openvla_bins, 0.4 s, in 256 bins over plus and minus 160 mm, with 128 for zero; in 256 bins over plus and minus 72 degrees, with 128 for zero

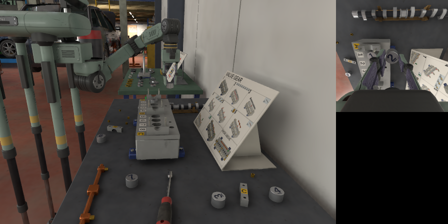R 10 -152 1078, -1 94 34, 100 -2 9, 33. Base. Camera 418, 2 -94 -33

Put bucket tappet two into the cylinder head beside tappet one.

80 160 82 128 128 128 57 128 128 128
